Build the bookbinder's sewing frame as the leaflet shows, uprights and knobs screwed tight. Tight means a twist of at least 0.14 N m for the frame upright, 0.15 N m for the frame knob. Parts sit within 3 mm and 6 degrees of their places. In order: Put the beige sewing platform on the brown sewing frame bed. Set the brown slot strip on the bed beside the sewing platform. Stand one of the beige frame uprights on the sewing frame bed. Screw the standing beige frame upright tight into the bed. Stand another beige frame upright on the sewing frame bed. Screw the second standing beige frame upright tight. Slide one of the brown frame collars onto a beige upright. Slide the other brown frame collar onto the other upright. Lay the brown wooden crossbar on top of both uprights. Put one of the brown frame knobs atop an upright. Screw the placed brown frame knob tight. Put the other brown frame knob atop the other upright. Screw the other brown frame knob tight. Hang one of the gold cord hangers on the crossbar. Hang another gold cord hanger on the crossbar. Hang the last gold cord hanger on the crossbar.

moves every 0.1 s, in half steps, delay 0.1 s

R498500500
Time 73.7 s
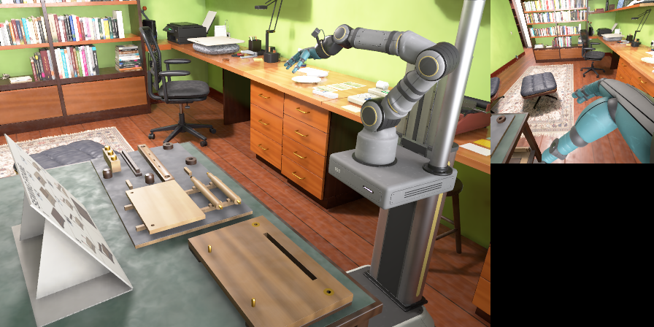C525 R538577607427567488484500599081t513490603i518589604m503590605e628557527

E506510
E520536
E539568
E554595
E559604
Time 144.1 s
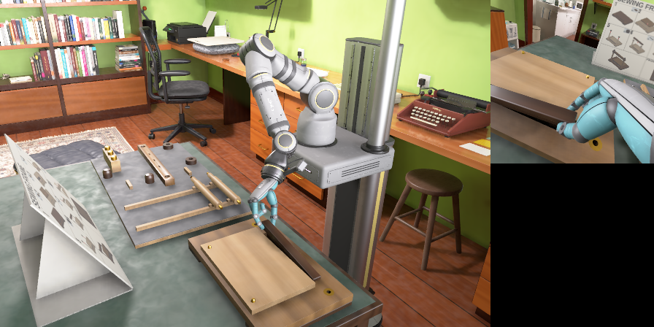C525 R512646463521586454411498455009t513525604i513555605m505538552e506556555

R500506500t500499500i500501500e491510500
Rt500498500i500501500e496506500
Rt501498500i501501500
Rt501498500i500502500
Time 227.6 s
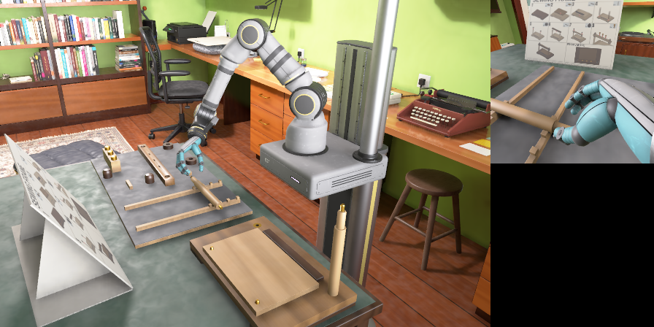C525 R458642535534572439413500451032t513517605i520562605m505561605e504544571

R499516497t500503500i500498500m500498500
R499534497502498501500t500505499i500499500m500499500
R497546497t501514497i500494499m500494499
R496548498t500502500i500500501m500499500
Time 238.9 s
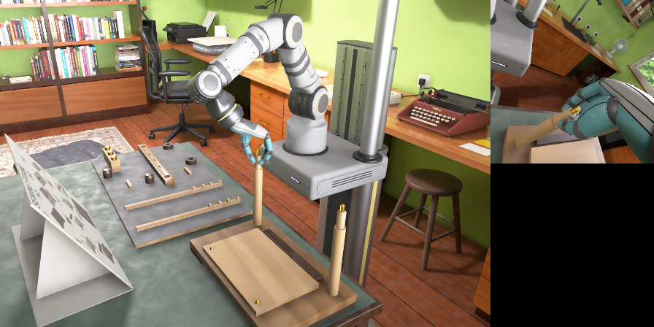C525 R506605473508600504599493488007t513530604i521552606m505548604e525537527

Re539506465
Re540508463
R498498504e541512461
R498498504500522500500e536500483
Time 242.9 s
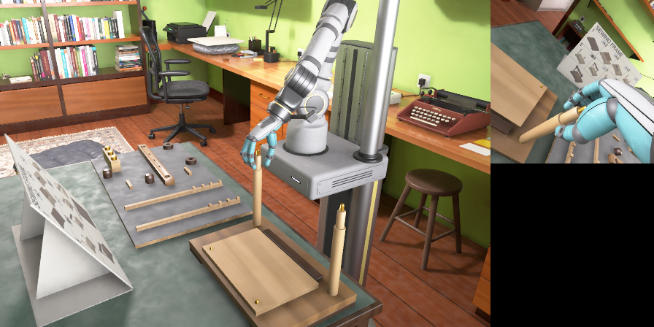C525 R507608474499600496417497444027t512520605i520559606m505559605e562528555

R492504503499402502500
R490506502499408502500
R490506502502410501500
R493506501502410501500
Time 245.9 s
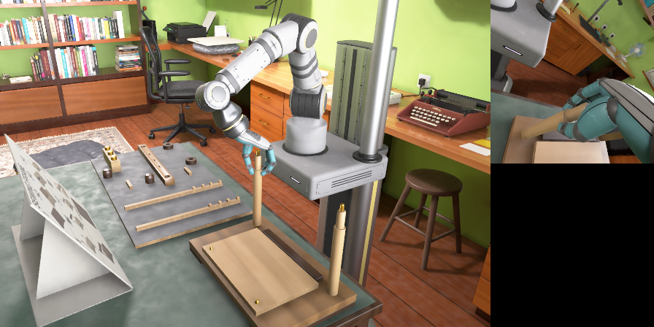C525 R506613473499600501599501489015t512526604i520553605m505552604e532537523

R501498503498656499500
R501498503498656499500
R502500501498654499500
R504500502498650499500t505517494
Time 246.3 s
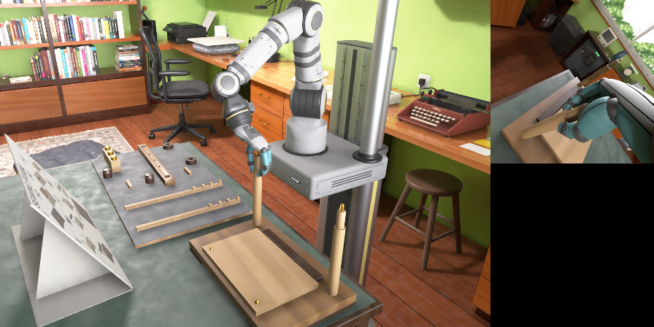C525 R506613474499600501552502414015t511526604i520553605m505553604e540528544

R504500502498632499500
R502498501496612500500
R503498499496594500500
R503498499496586500500
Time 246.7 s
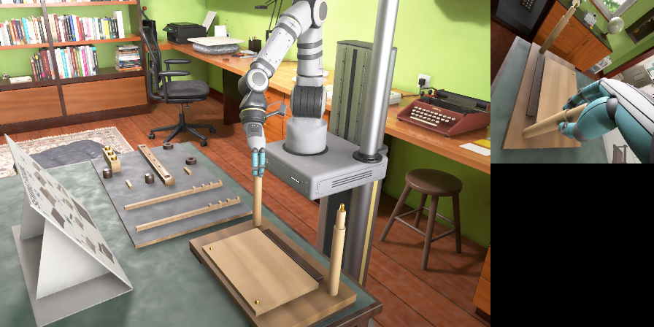C525 R506613474500600502485502401015t511527604i520554605m505554604e544526557

R503498497497582501500
R503498497497580501500t506515496i499490497m500495499
R503498497497580501500
R503500497499588502500
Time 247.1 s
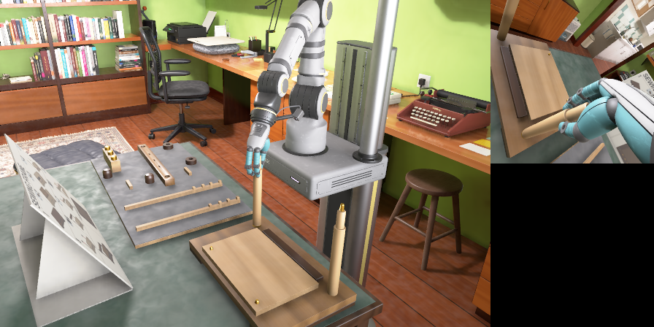C525 R506613474501600502449502414015t511527604i520554605m505554604e548526557

R502500496499602502500
R502500496499618502500
R500498496498634504500i498489497m500493498
R500498496497644503500
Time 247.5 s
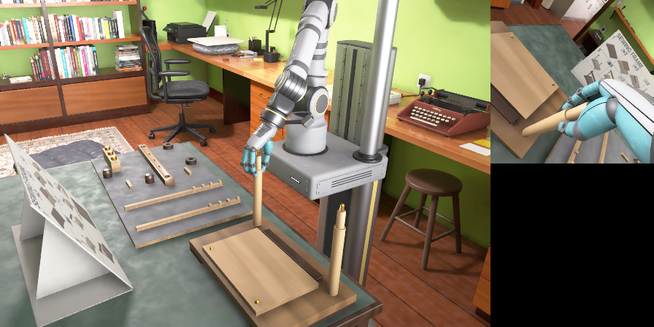C525 R506613474502600502410502456014t512528604i521554606m505554605e548526551

R500498496498652504500
R500500496498654504500e414536388
R500500496501656503500t505513496i498490497m500495498
R499500497501648503500t504510497i498493498m500497498
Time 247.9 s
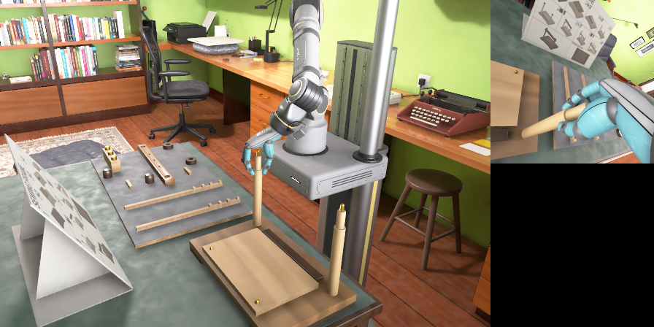C525 R506613474501600500403501523014t512527604i521554606m505554605e538529540

R499500497501608503500t501503499i499498499m500499499
R498500499501554503500t500499500i500501500m500501500
R499500502502480501500t500499500
R499500502500420500500t500498500i500501500m500501500
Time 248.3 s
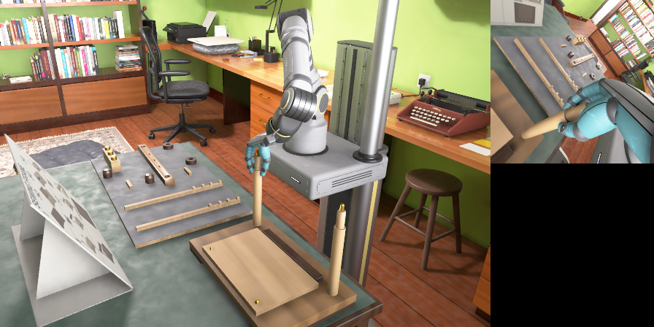C525 R506613473500600500436500577017t512526605i521556606m505555605e531535527

R498498504500378500500t500498500i500502500m500502500
R498498504500358500500t500494500i500505500m500505500
R498498504500350500500t501495500i500503499m500506500
R498498505500348500500m500503500
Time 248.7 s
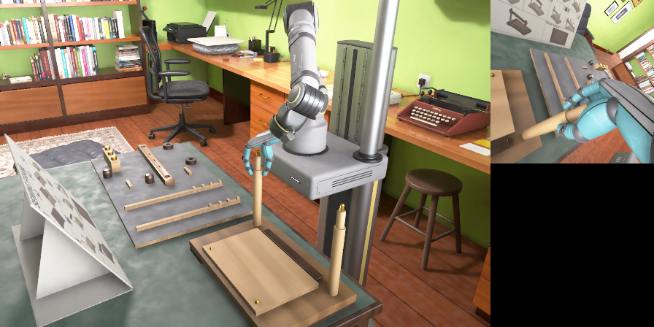C525 R506613473500600500404500527025t512522605i521559606m505559605e539528540

R498500505500350500500m500500501
R498498505500354500500m500498500
R497498503499372502500i499499500
R496494500497392501500
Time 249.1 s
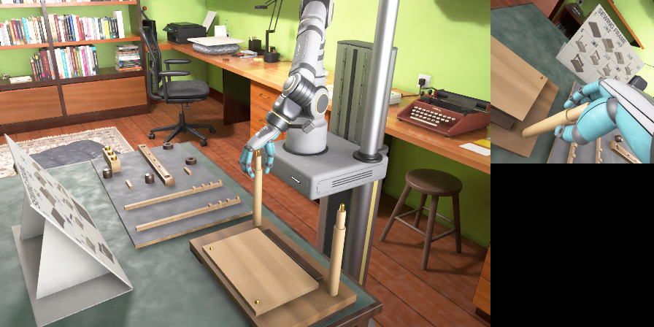C525 R507614474502600502413502450028t513520604i521560605m505560605e550526554

R494494499495408502500
R492496499497416501500
R491498500497418501500
R494500499499418502500
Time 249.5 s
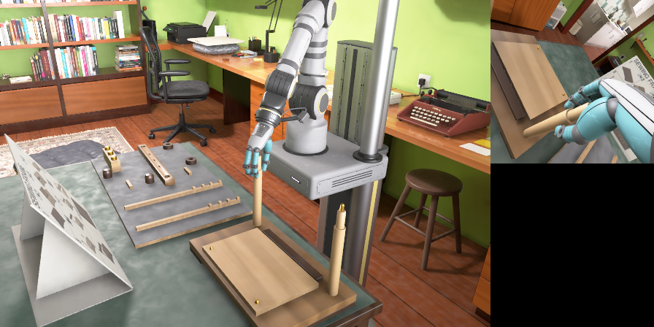C525 R506613474501600501448501414027t513520604i520559605m505560605e548526558

R494500499500418500500
R496500500500408500500
R496498498498388499500
R497496497496368498500
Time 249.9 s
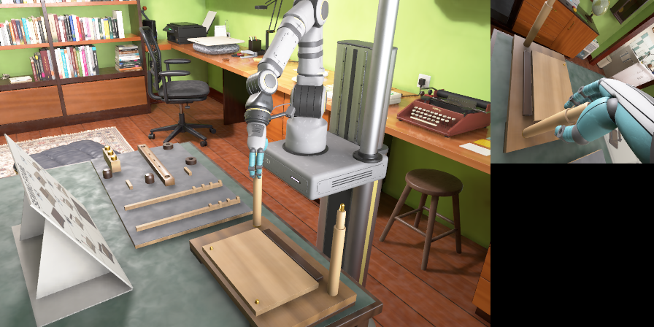C525 R506613474500600503491503400027t513520604i520559605m505560605e543526554

R496496494496354498500
R495496496496350498500
R496498498496348498500
R497500501499348497500
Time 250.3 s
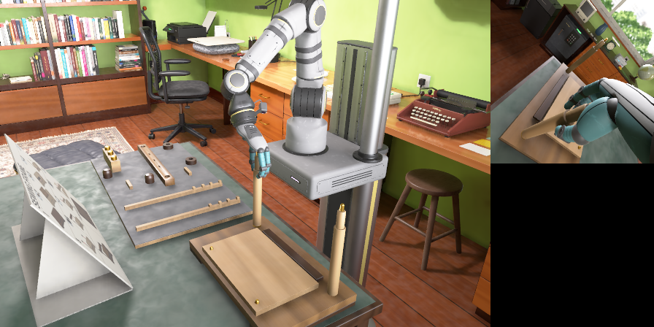C525 R506613473499600501561502421027t513520604i520559605m505560605e537530537

R499502502501346498500e461556391
R499502502502348496500
R500500500502348496500
R500500500502368496500t500505500i500496500m501496500
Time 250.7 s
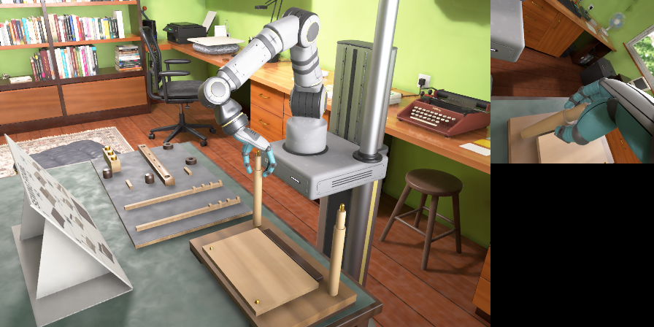C525 R506613473499600500600501490027t513520604i520559605m505560605e532538521

R497500501501410498500
R499500502500450500500t500505500m500496500
R499498502500478500500t500504500i500496500m500495500
R499498502500512500500t500501500i500499500m499500500
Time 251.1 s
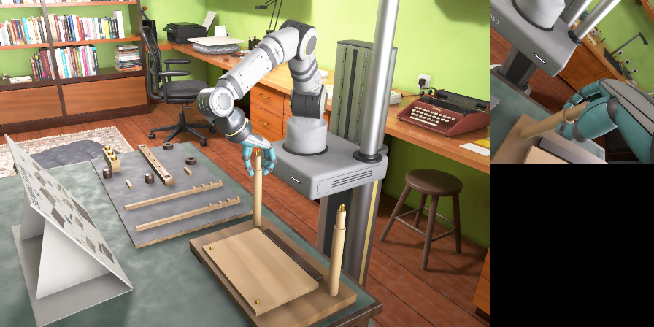C525 R506613473500600500592500538019t513524605i520556605m505555605e531542517

R499500502500560500500t500506498i500497499m500498499e506484520
R497500503500606500500t501512496i499495498m500496498
R498498504500634500500t501513496i499494498
R498498504500648500500t503513496m500496498
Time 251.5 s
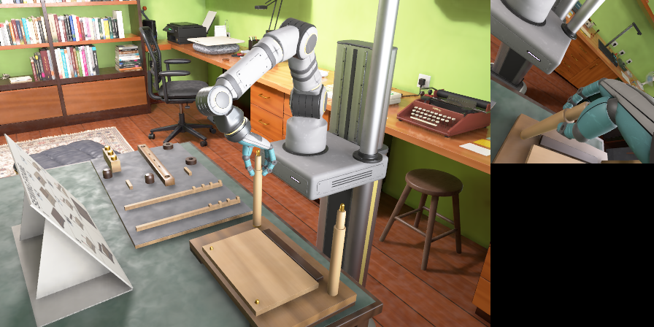C525 R506613473500600500600500509016t512526604i520555605m505553604e532538521

R498498504500652500500t503513495i499494498m500496498
R501498503498654499500t504515495i499492498m499494498
R501496503498656499500
R501496503498654499500
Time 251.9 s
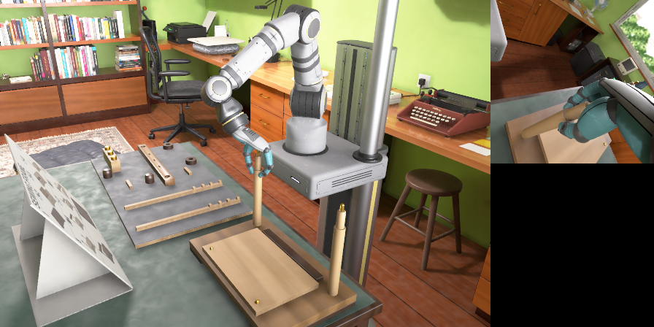C525 R505613473499600501582501443015t512526604i520555605m505553604e535532532

R503498503498652499500
R503498503498642499500
R504498502497622501500
R502496501497602501500
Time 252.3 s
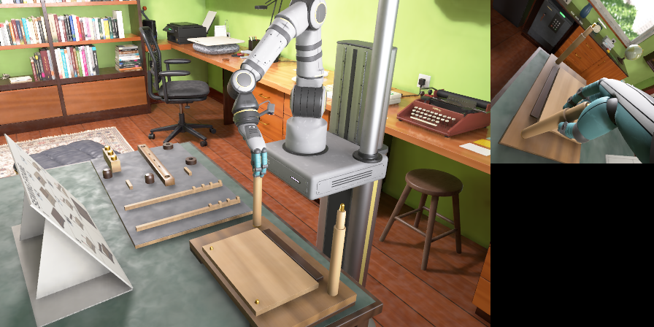C525 R505613474500600502507502400014t511526604i520554605m504552604e543526553

R503496499497588501500
R503496499497582501500
R503496497497580501500
R503496497497578501500
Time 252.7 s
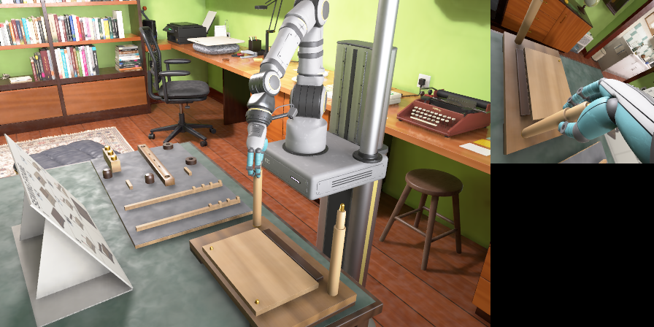C525 R506613474501600502460502409014t511527604i520555605m504552604e547526557

R503498497499578502500
R502498496499588502500
R502498496499606502500
R500498496498622504500t505514495m501495498
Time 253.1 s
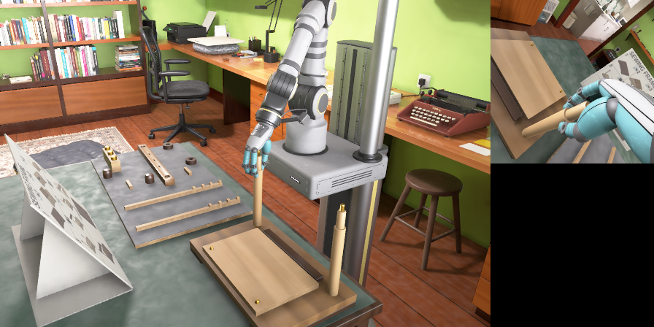C525 R506613474502600501425502434014t511527604i520555605m504553604e550526554

R498496495498636504500
R499496493498646504500
R499496493500652504500
R498498495500654504500e419542386
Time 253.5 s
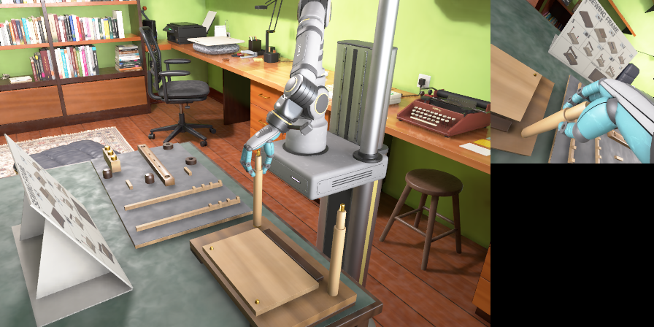C525 R506613474502600500400502499015t512527604i520554605m505553604e540528542

R498498495501654503500
R498498495501636503500
R497498497502596501500t506514496
hold
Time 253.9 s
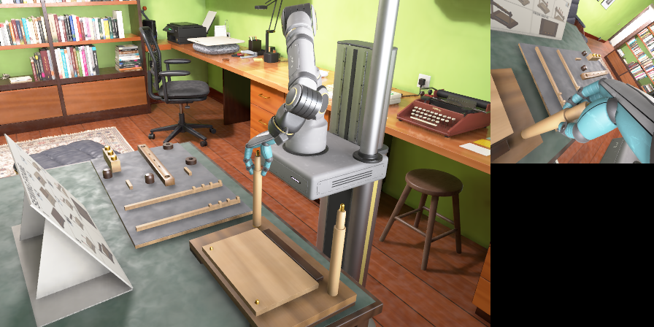C525 R506613474500600500429501570014t512527604i520555605m505553604e531535528

hold
hold
hold
hold
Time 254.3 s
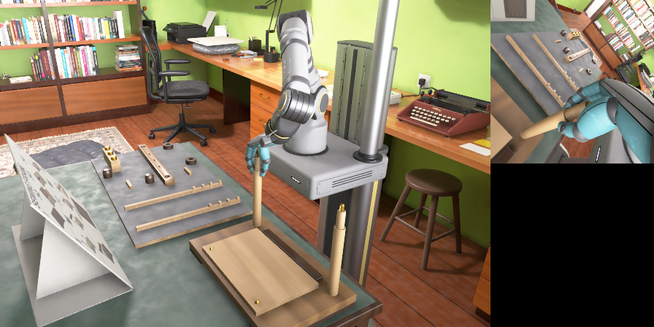C525 R507613474500600500440500580015t513527604i520555605m505553604e530536526

R496498498500498500500t503508498i499494499m500497499
R496498498500490500500t501501500i500499500m500499500
R496498498500452500500t500499500i500501500m500501500
R496498498500408500500t500499500i500502500m500502500
R498498499500372500500t500498500i500502500m500502500
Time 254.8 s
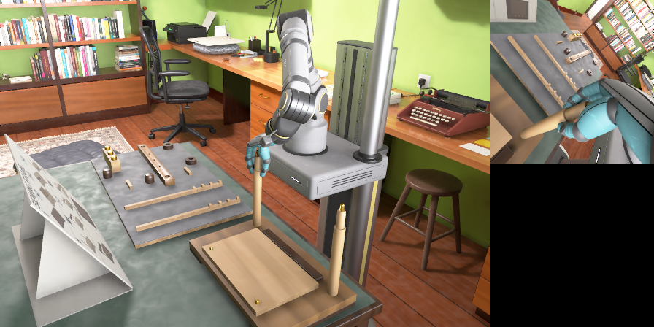C525 R506613473500600500432500573018t512525604i520556605m505554605e532534529

R499496502500356500500t500498500i500503500m500502500
R501498503500350500500t500497500i500502500m500502500
R498498504500348500500m500502499
R500498504500350500500
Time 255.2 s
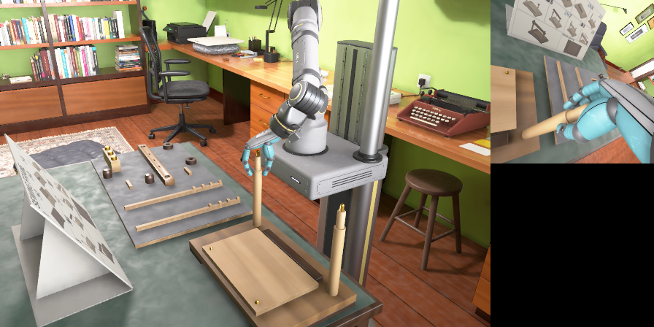C525 R506613473501600500400501507023t512523604i520559605m505557605e542527544

R498498504500354500500t500498500
R498496504497372501500m500500501
R496496500495392502500m500500501
R494494499495410502500
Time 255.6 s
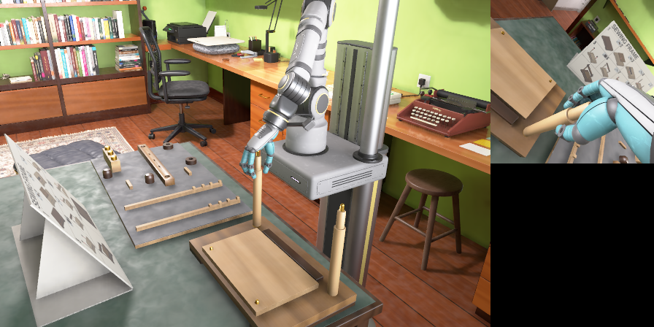C525 R507614474502600502422503437026t512521604i520559605m505559605e551526555

R494496499497418503500
R494498499499420502500
R494500499499420502500
R494500499500420500500t501499500
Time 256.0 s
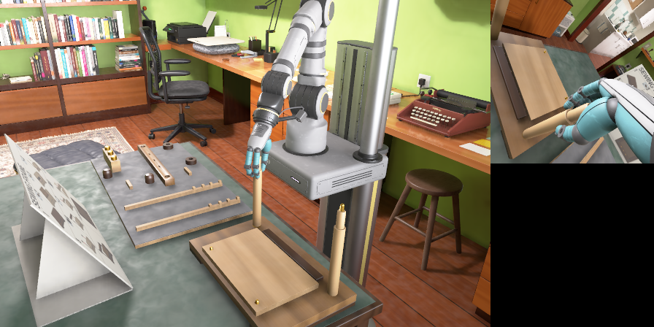C525 R506613474500600501457501410026t512521604i520559605m505559605e546526558

R496500500500414500500m500501500
R496498500498394499500t500499500
R496496498498374499500
R495496496496356498500
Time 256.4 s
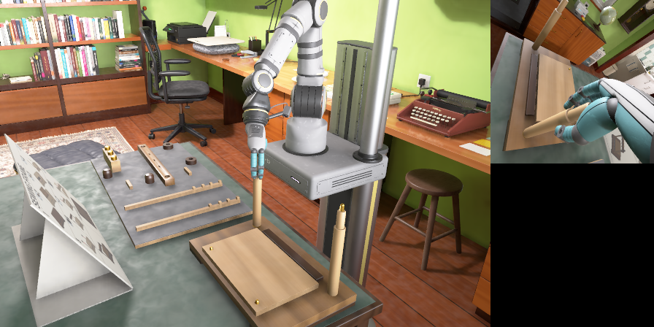C525 R506614474500600503503503400027t513520604i520559605m505559605e542526551

R495496496496350498500
R496498498497346497500
R498500499499346497500
R497500501499348497500e460556388
